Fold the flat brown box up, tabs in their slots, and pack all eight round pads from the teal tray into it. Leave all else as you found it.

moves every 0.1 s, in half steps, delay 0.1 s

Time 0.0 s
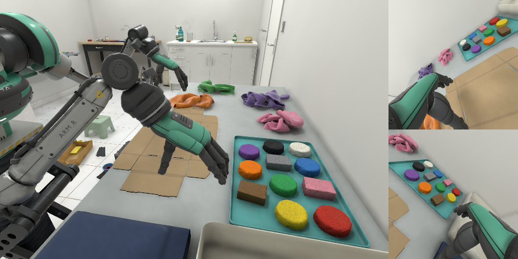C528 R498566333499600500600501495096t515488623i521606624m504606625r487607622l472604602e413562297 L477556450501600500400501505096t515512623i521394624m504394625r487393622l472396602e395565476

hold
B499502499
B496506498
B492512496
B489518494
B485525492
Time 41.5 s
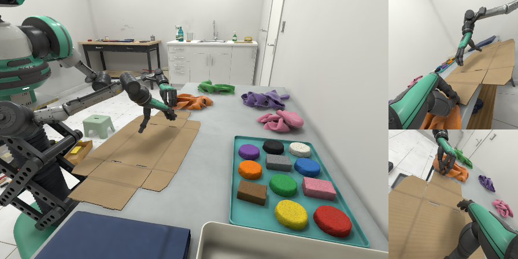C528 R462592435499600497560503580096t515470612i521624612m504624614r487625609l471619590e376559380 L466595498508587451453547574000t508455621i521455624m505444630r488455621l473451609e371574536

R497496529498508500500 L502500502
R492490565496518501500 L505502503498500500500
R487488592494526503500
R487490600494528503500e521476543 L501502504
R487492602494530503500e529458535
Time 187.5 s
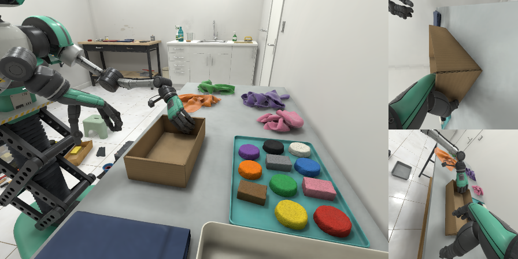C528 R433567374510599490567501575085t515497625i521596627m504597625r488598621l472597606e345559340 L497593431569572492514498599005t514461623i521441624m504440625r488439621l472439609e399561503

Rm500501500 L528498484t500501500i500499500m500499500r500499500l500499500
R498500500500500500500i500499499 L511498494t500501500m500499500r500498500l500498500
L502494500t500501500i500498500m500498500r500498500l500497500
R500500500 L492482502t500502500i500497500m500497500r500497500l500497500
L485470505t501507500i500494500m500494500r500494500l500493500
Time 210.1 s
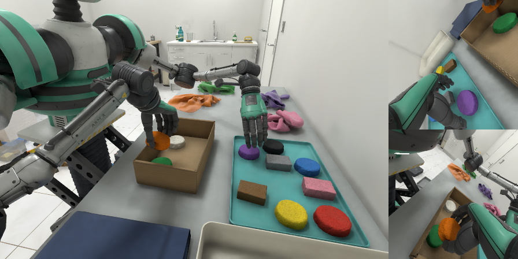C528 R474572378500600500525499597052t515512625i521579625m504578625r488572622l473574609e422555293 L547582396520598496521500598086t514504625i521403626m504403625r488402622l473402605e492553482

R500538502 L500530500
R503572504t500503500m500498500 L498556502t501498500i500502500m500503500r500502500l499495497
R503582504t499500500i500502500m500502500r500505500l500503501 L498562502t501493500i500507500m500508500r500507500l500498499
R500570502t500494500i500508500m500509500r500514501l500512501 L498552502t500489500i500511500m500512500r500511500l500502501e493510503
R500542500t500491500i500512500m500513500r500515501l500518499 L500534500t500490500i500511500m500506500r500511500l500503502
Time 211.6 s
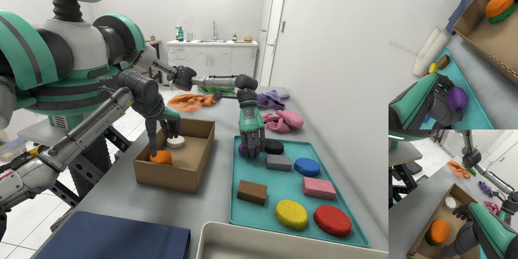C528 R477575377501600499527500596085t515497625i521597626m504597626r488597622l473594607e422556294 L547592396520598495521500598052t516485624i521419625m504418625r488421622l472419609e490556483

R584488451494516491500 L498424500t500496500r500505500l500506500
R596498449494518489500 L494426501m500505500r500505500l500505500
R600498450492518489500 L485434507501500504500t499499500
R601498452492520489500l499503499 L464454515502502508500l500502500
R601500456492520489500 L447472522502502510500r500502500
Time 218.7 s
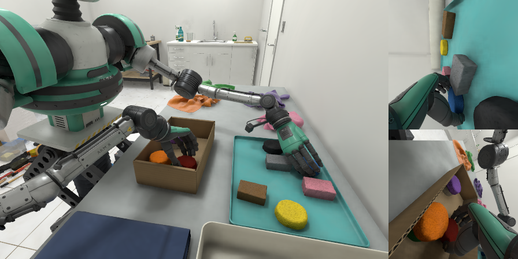C528 R491595379539591490526499597057t515509624i521582626m504581626r488576622l473578610e417561296 L586596375568571479530500596065t515493625i520412626m504413626r488413621l472412609e495555455

R502504500500498500500t500494500m500508500 Lt501486499i501508500m500505500
Rt500498500m500503500l500504499 Lt501488499i501510500m500506500r500504500l500503500
R500496500 L501498504i501510500m500507500r500505500l500505500
R500488500m500499500 L501484504t500496500i501508500r500506500l500505500e508492511
R500462500 L502452502t500498500m500505500r500505500l500505500e514482518
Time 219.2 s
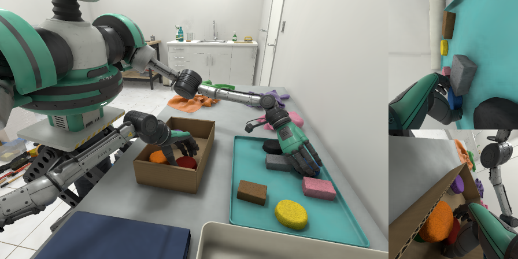C528 R492596379539591490525499597077t515501624i521593626m504593626r488593621l473593608e416561296 L586596375567571479530501596050t516482624i520417626m504417625r488420621l473418609e495555456

R500436500 L500418500t499499500i500504500m500504500r500504500l500504500
R500418500 L492406502r500503500l500503500
R504416497500502500500t500497500i500503500m500503500r500504500l499504498 L481414506501500504500t500499500l500502500
R518426488500508502500t500495500i500505500m500505500r500505500l499505498 L460434514502500508500
R534444477501512504500 L439456520504498511500i500502500r500501500l500501500
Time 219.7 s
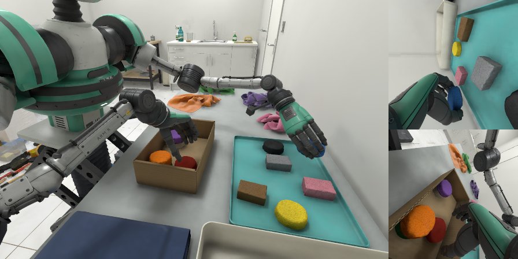C528 R492581379540591490525499597078t515501624i521593626m504593626r488593621l473593608e422558295 L584578376567571479530500596050t515485625i521420626m504420626r488426621l473424609e498550461

R556468461503518506500 L418478528505498517500t500498500
R571486447505524505500 L405490535506498519500
R578494440505526505500 L400498540506498519500
R577498436503526506500 L399498544504498522500
R575500435503526506500 L401498544504500522500
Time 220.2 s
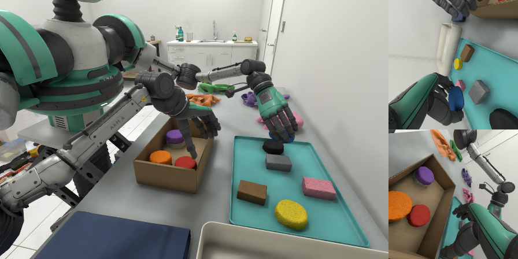C528 R507573368533593487542498591086t515496624i521598626m504597626r488597621l472598606e428555295 L563572384557580484528500596052t515487625i521420626m504420626r488427621l473425609e494553477

R575502435503526506500 L400500542506500521500
R578504438505528505500 L397498536506498521500i500501500e476494556
R581512444505528505500 L396498530506498521500
R586518449503528506500 L393500525506500521500
R587524455503528506500 L392500521506498521500
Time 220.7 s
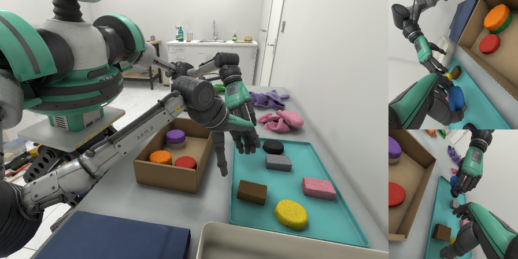C528 R527574352524596484563498578086t515496624i521598626m504597626r488597621l472598606e435554298 L536571394543590488527500596052t515487625i521420626m504420626r488427621l473425609e488553493

R587524455505528503500 L392498523506498521500
R584524451505528503500 L393498527507498523500
R583524445503528506500 L396498530505498524500t500497500
R578522448503526506500 L402498529504500522500
R548514466500516502500 L437500520
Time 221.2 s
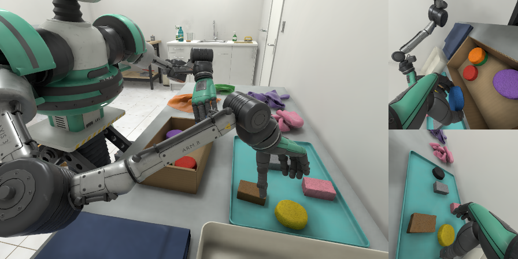C528 R546580340515597483579499562086t515496624i521598626m504597626r488597621l472598606e447552306 L510571400528596493525500597052t515487625i521420626m504420626r488427621l473425609e481551503

hold
L496500501500500502500
hold
R500506500 L500504498500500502500
R502536500 L502534498
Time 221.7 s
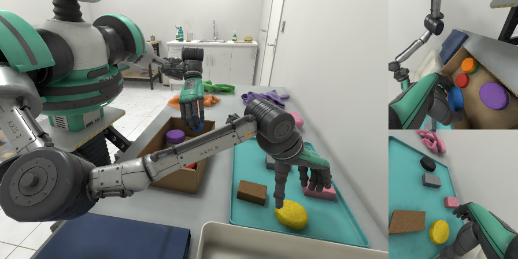C528 R554583334511598483584500554086t515496624i521598626m504597626r488597621l472598606e451551309 L499571404520598495525500597053t515488625i521420626m504420626r488427621l473425609e479550506

R502566500t500503500i500499500m500498500r500496500l500498501 L504566497
R500570500t500509500i500493500m500492500r500491500l500493503 L504584497
R500550498t500512500i500489500m500489500r500488500l500489503 L504584497
R500528500t500510500i500490500m500489500r500494500l500492502 L502572498t500501500i500498500m500498500r500495501l500497501
R500510500t500504500i500497500m500495500r500495500 L502554500t500506500i500493500m500492500r500487501l500489500
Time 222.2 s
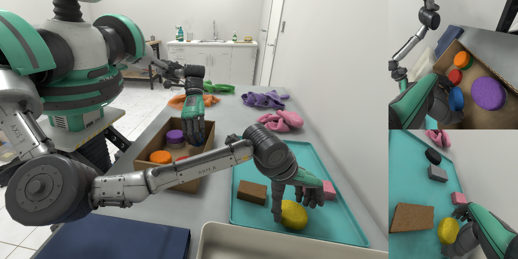C528 R555595334511598482584500554071t515504624i521591626m504590626r488589621l472591609e449555310 L500587403519598495525500597053t515488625i521420626m504420626r488427621l473425609e475554507

Rt500502500i500497500m500497500l500499500 L500532500t500510500i500489500m500488500r500485501l500483498
Rt500503500i500500499m500499500r500495500l500496500 L500512500t500509499i500491499m500490499r500486499
R500502500t501509500i500497500m500497500 L500504498
Rt501515499i500494500m500495499r500497500l500497500 Lt500502500m500498500
R500496500t501515499i499493500m500494499r500497500l500498500 L500496500l500499500
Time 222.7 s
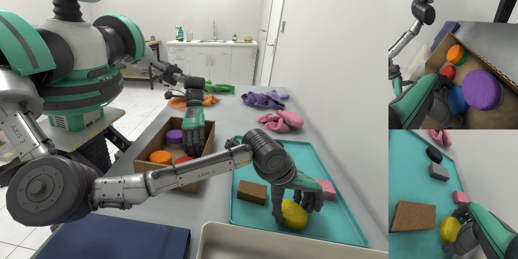C528 R555597334511598482584500554061t515510624i521586625m504585626r488582621l472584609e449556311 L500595403520598495525500597076t515499624i521408625m504408625r488408622l473407608e473556507

R500484500t500510499m500494499r500496500l500497500 L500484502
R500456500t500505500i500495500m500494500r500495500l500495500 L500456500
R498428500t500502500r500495500l500495500e507472484 L500430500
R496410503t500501500i500497500l500496500 L502414500
R491410506500498500500r500497500 L506414501t500503500i500497501m500497500r500496500l500497499
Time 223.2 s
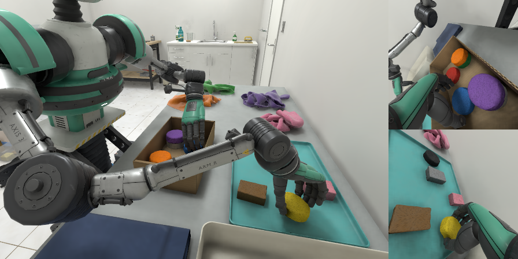C528 R555589334511598483584500554049t515517624i521581626m504580625r488576621l472578609e450553309 L500587403520598495525500597077t515499625i521407625m504407625r488407621l473406607e475555506

R473428519502492500500t500502500l500498500 L524430499500492500500t500505500i500495501m500495500r500495500l500496498
R453450532500484500500t500502500 L549450499500484500500
R433476546500476502500i500499500 L575474498500478500500i500499500
R419490556500472502500t500502500 L593490498500472500500l499497499
R410500562500470500500 L600498499500468500500
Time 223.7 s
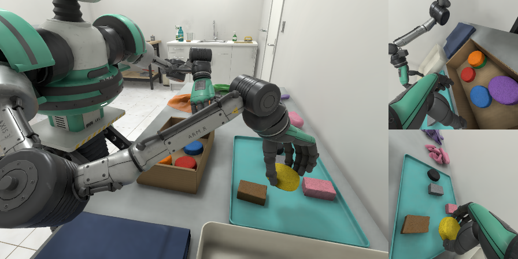C528 R548573339513598483580499560051t515514625i521580626m504580626r488573621l473575609e447550304 L508572403520598496518500598086t515504625i521402626m504403625r488403621l473405607e481551503

R409502565500470500500 L602500499502468498500
R409502565500468502500 L602506499502468498500
R411502564500468502500 L602512499500468498500
R411502564500468502500 L600518499500470498500
R409502565500470502500t500503500 L600524499500470498500
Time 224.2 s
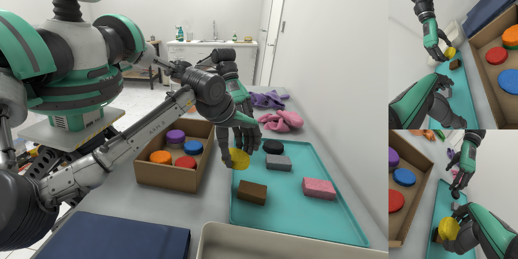C528 R523572357518598488558499581052t515513625i521581626m504580626r488573621l473575609e437554299 L536572403520598503487500599086t515504625i521403626m504402625r488402621l472402606e487552494

R408502563500470502500 L600528499500470498500
R409502565500468502500 L600530501502470498500
R409502565500468502500 L600530499502468498500
R416502559500470502500 L591528499502470498500
R446500537500482502500 L559518499499482496500
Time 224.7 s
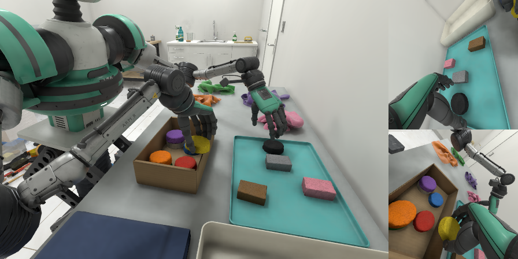C528 R500572374520598493534500594052t515513625i521581626m504580626r488573621l473575609e431556298 L562579403518598509461499592086t515504625i521403626m504402625r488402621l472402606e493552482

R481500516
L502502502
R500500500
hold
hold
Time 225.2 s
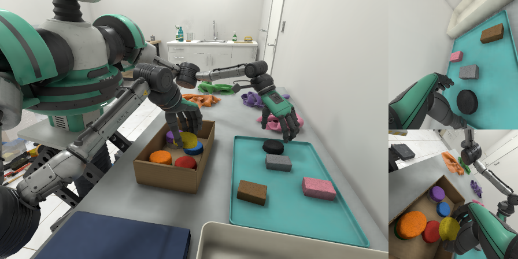C528 R493573379520598494526500597052t515513625i521581626m504580626r488573621l473575609e431557298 L570582403518598510453500588086t515504625i521403626m504402625r488402621l472402606e494552479

R500530502 L502536500
R501560504500498500500 L504572499t500499500i500501500m500502500r500503500l500502501
R499574504 L504576499t500493500i500507500m500508500r500509500l500507503
R498568502t500503500i500499500 L502550500t500489500i500511500m500512500r500512500l500510503
R498550500t500499500i500502500m500501500r500505501l500505501 L500526500t500490500i500510500m500511500r500505500l500509502
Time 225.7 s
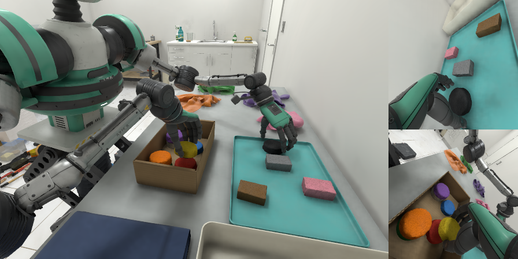C528 R493581379520598495525500597052t515513625i521581626m504580626r488573621l473575609e427560298 L570591402518598510454500589085t515503625i521404626m504403625r488404621l472403606e492555478

R498532500t500493500i500508500m500508500r500513501l500513500 Lt500497500i500503500m500505500r500505500l500504501
R500514500t500490500i500511500m500512500r500515501l500517498 L500502502t500498500i500503500m500503500l500501500
R500506500t500491499m500510499r500514499 Lt500497500l500501500
Rt500495499 L500494502t500498500
Rl500502499 L500478500t500497500
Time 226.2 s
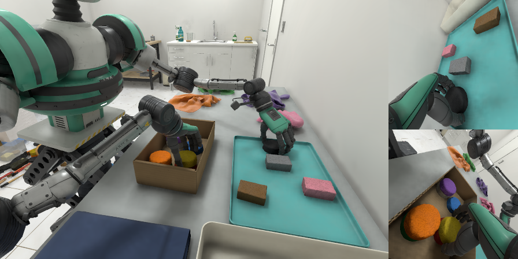C528 R493590379520598495525500597070t515504625i521590626m504589626r488587623l472590608e424562299 L571596402519598509454501589065t515494625i521413626m504414626r488415621l472413609e492556477

R500494500l500501500 L500444500t500501500i500499500m500501500r500502500l500502500e513476506
R500484500 L498414500t500495500i500502500m500502500r500504500l500504500
R500460500 L492404500500502500500t500489499i500505499m500504499
R500438500 L479412498500506502500t500485499i500507500
R499426496502502500500 L453438501500514502500t500486499i500508500m500506499r500503500l500502500
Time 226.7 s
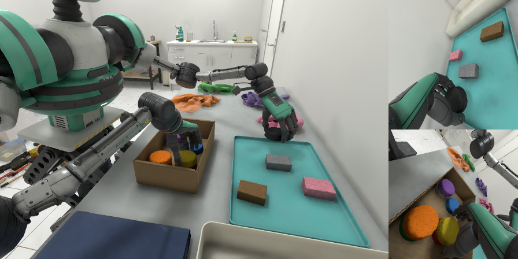C528 R493588379520598495525500597076t515501624i521592626m504593625r488593621l472594607e425561298 L571583403519598510454500589063t515493625i521415626m504415626r488418621l473417609e495551479

R500428488502504502500 L425464502500522500500t500490499i500507500m500507500r500505500l500504500
R500446467503512506500 L403486503500528500500t500495500r500506500l500505500
R500466447503520507500 L391494503500532500500t500497500m500506500r500506500l500505500
R501478433504526509500 L384498502500534502500t500498500l500504500
R502484426506528511500 L384500502500536502500t500498500r500503500l500503500
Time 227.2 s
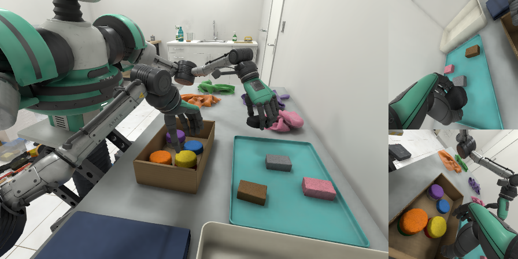C528 R493572373517598495533499594076t515501624i521592626m504593625r488593621l472594607e426555295 L551571403521598506472500596048t515485624i521421625m504421625r488425622l473423609e491551489

R504486424506528511500 L384500502500536502500i500502500l500502500
R504486424506528511500 L384500502500534502500t500498500
R502486424504528511500 L386500502500534502500i500501500
R502486424504528509500 L386500502500534502500
R502486424506528509500e457458476 L384500502500534502500t500497500e478490533
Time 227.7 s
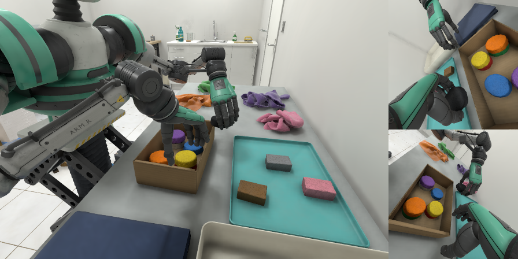C528 R493568353507600498556498583076t515501624i521592626m504593625r488593621l472594607e414547287 L521571403522598500503500600050t515488625i521422625m503422625r488427622l473426609e483552500

R502488428506528509500 L393500503500532502500
R501492455503518507500 L431500501498522502500
L474500501
hold
L502502500500500502500t500497500
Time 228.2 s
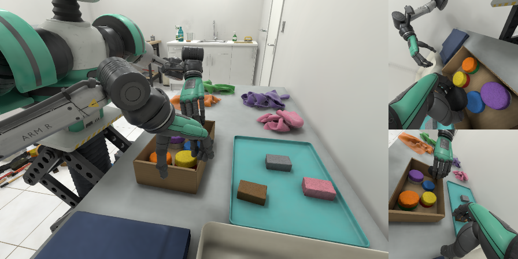C528 R493565340500600501570499571076t515501624i521592626m504593625r488593621l472594607e407540283 L500571404521598495525500597051t515488625i521421625m503422625r488428622l473426609e479550506

R500500500 Li500501500
hold
hold
L500526500
L500562500
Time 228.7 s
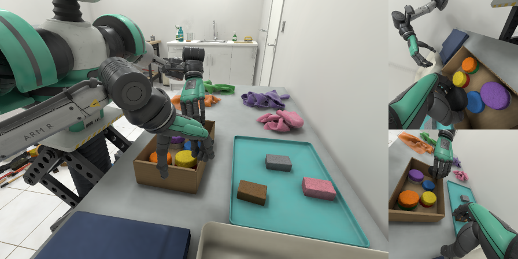C528 R493566340500600501570500571076t515501624i521592626m504593625r488593621l472594607e407540283 L500571404520598495525500597052t516489625i521421626m503422625r488428622l473426609e479550505

L500580500t499498500i500499500m501499500r500498500l500497501
L500574500t499503500i500493500m500493500r500489501l499489501
L500552500t500508500i500488500m500487500r500482500l500482499
L500528500t500508500i500489500m500488500r500483500l501487498
L500510500500502500500t500507499m500491499r500490499
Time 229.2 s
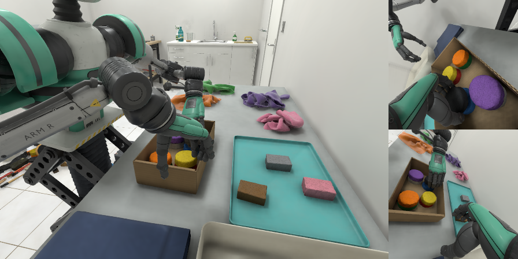C528 R493566340500600501570500571076t515501624i521592626m504593625r488593621l472594607e407540283 L500588404520598495525500597064t515493625i521414626m504415626r488417622l472414610e474554507

L500504500t500503500m500497500l500496499
L500498500t500501500
L500492500
L500466500
L500436500
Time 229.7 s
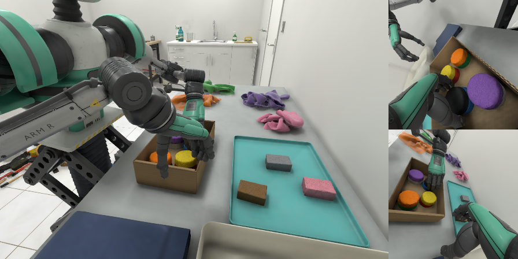C528 R493566340500600501570500571076t515501624i521592626m504593625r488593621l472594607e407540283 L500589403520598495526500597077t515499625i521407626m504407626r488407622l473407608e474555507

L503420506500496500500
L509420515500492502500
L521438535501484506500
L533462557500476512500
L543478573501468514500
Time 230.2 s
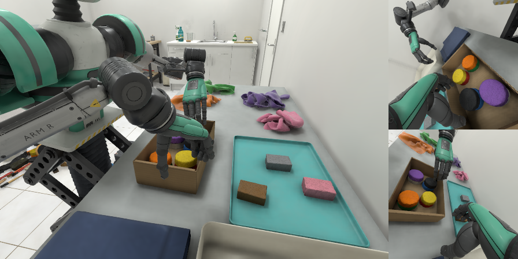C528 R493566340500600501570500571076t515501624i521592626m504593625r488593621l472594607e407540283 L502571407519598496520500598077t515499625i521407626m504407626r488407621l473407608e477549508

L546484579501466514500
L546484579500466512500
L545484577501466514500
L545482577501466514500
L547484576501466514500
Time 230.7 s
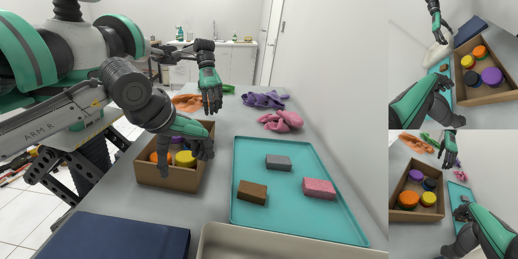C528 R493566340500600501570500571076t515501624i521592626m504593625r488593621l472594607e407540284 L512567425508600499493501600077t515499625i521407626m504407626r488407621l473407608e468535521

L533488555500476508500
L515494524
hold
hold
L492506530502492502500t500502500i500498500m500497500r500497500l499497499
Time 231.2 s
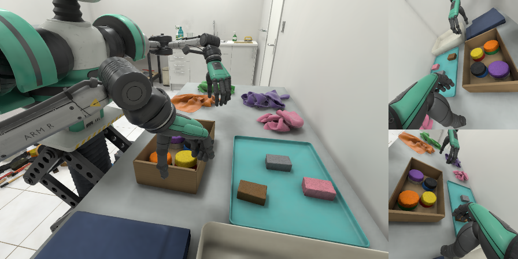C528 R493566340500600500570500571076t515501624i521592626m504593625r488593621l472594607e407540283 L520564438500600499473501596077t515499625i521407626m504407626r488407621l473407608e463525526

L483512558500482502500t500508500i500492500m500492500r500491500l499493497e437350522
L478512576500476500500t500513498i500488498m500487499r500488500l499490495e422336509
L477512590500472498500t500516495i500485495m500484497r500484497l500486492
L475516601500468498500t500517493i500485493m500483493r500487495l500484489
L476518607500466500500t500513493i500487493m500488494r500490495
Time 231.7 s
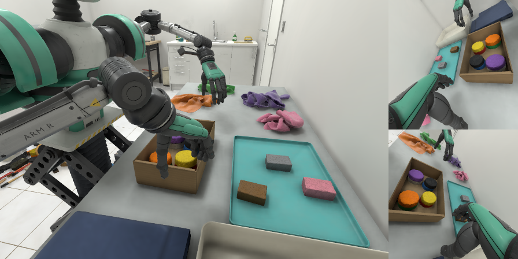C528 R493566340500600501570500571076t515501624i521592626m504593625r488593621l472594607e407540284 L516567452500600500459500591096t515512623i521395624m504394625r487394621l472397603e448496528

L474520607500468502500r500492495
L472520607502468502500
L472518605502468500500
L472518605502468500500
L472520605500468502500
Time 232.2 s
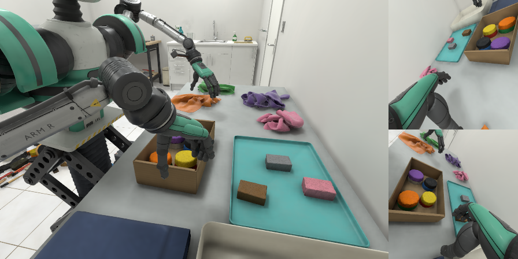C528 R493566340500600501570500571076t515501624i521592626m504593625r488593621l472594607e407540283 L509572480501600500434501575096t515524616i521382617m504382619r487382614l472385594e425485525

L474520605500468502500
L473518603502468502500e459496488
L474518605502468502500e463496487
L472518605502468500500e468504490
L471520603500468500500
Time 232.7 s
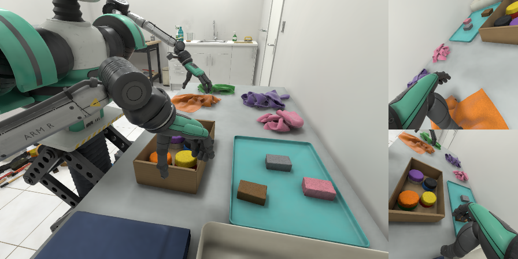C528 R493565340500600501570500571076t515501624i521592626m504593625r488593621l472594607e407540284 L503577507500600500415500552096t515524616i521382617m504382619r487381614l472385594e412485522

L476516594500470500500
L485510558500482502500
hold
hold
L502500498502500500500
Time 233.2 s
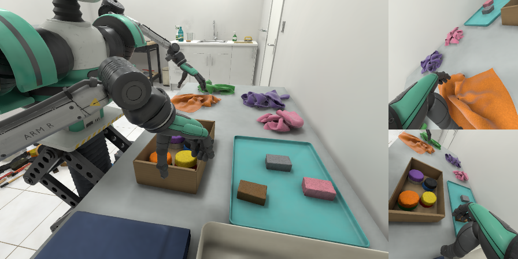C528 R493565340500600500570500571076t515501624i521592626m504593625r488593621l472594607e407540283 L498580526500600499406500534096t515524616i521382617m504382619r487381614l472385594e407488522

L500500500
L500506500
L500530500
L500554500
L500564500
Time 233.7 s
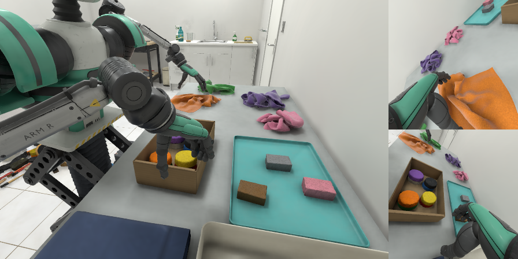C528 R493565340500600501570500571076t515501624i521592626m504593625r488593621l472594607e407540283 L498583526500600500406500534096t515524616i521382617m504382619r487381614l472385594e408488522

L500560500
L500550500
L500538500
L500528500502504500500
L500520500500510500500
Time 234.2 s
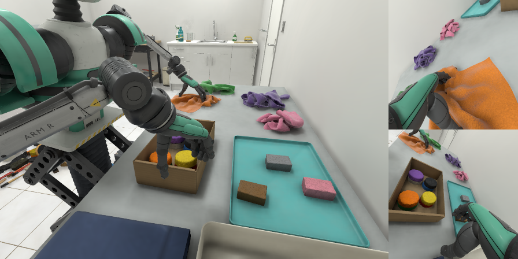C528 R493566340500600501570500571076t515501624i521592626m504593625r488593621l472594607e407540283 L498597526500600500406500534096t515524616i521382617m504382619r487381614l472385594e412496527

L498514498500520500500e503520507
L498508500500528500500m501500500
L498508498500534502500
L500506498501536504500i501502501
L500504498501536504500m502501501
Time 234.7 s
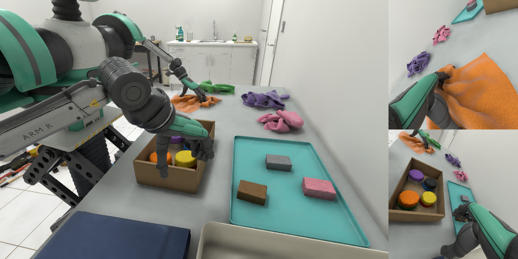C528 R493566340500600501570500571076t515501624i521592626m504593625r488593621l472594607e407540284 L498599526502600500414502551096t515524616i521381616m503381617r487381614l472385594e412502528

L498502500501536504500
L498490500501532504500i500503501m502502501
L498472500501524504500i500503502
L500448500i500502501
L500428500500506502500i500499500m499500500
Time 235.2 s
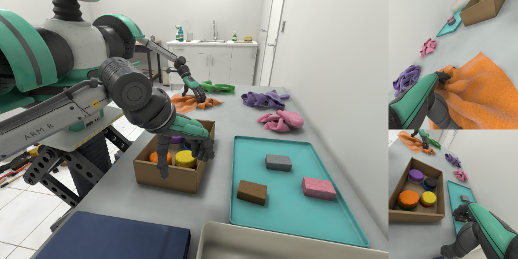C528 R493566340500600500570500571076t515501624i521592626m504593625r488593621l472594607e407540284 L498597526501600500432501573096t515525616i521383617m505382618r487381614l472385594e414506530

L498420498
L500418498
L500420500
L500426502
L500454500
